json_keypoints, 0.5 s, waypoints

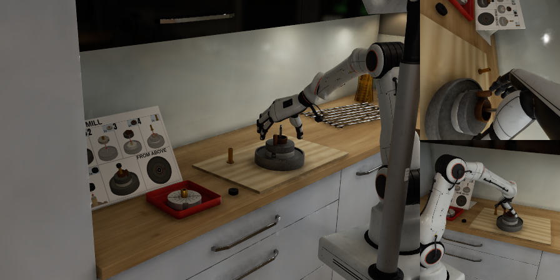R 736 -62 130, 45 -28 -85, 52 85 0, 125, tips 21 -7 177, 30 140 178, 6 140 178, -18 140 173, -40 140 150. Base. Camera -901 1116 783, 84 -44 -32, -46 -89 0
{"arm": {"points": [681.4, -28.9, 231.5, 697.7, -124.3, 129.8, 773.4, -0.1, 129.5], "thumb": [21.4, -6.7, 177.0], "index": [30.1, 140.1, 177.9], "middle": [5.7, 140.2, 178.1], "ring": [-17.7, 140.1, 172.9], "little": [-39.7, 140.2, 149.6]}, "base": [0.0, 0.0, 0.000]}

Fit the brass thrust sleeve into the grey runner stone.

{"arm": {"points": [687.1, -14.9, 275.5, 716.7, -97.5, 175.0, 772.3, 5.1, 174.8], "thumb": [21.6, 7.9, 177.2], "index": [30.0, 121.5, 178.0], "middle": [5.8, 123.1, 178.1], "ring": [-17.7, 124.1, 172.9], "little": [-39.6, 126.8, 154.6]}}
